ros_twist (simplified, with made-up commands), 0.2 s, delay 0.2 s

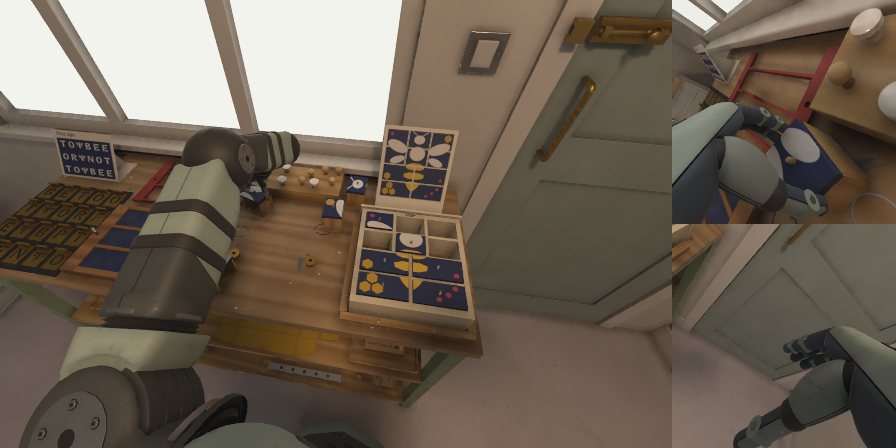R 430 -356 262, 0 0 -100, 100 0 0, 81, tips 13 -10 103, 18 89 104, 3 90 105, -11 90 102. L 572 512 70, -1 1 -100, -6 -100 -1, 68, tips 13 2 104, 20 -79 105, 5 -79 105, -8 -34 55. Base. Head 26 49. Camera 125 35 629, 59 29 -75, 44 -90 0

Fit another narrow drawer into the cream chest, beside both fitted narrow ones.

right_twist: {linear: {x: 0.000, y: 0.000, z: 0.000}, angular: {x: 0.00, y: 0.00, z: 0.00}}
right_gripper: {position: 0.081}
right_thumb: {thumb_x: 0.000, thumb_y: 0.000, thumb_z: 0.000}
right_index: {index_x: 0.000, index_y: 0.000, index_z: 0.000}
right_middle: {middle_x: 0.000, middle_y: 0.000, middle_z: 0.000}
right_ring: {ring_x: 0.000, ring_y: 0.000, ring_z: 0.000}
left_twist: {linear: {x: 0.003, y: 0.001, z: 0.074}, angular: {x: 0.00, y: 0.00, z: 0.00}}
left_gripper: {position: 0.049}
left_thumb: {thumb_x: 0.002, thumb_y: -0.011, thumb_z: -0.006}
left_index: {index_x: 0.000, index_y: 0.013, index_z: -0.002}
left_middle: {middle_x: 0.000, middle_y: 0.013, middle_z: -0.003}
left_ring: {ring_x: 0.000, ring_y: 0.000, ring_z: -0.006}
cmd_vel: {linear: {x: 0.000, y: 0.000}, angular: {z: 0.00}}
head: {pan: 0.00, tilt: 0.00}
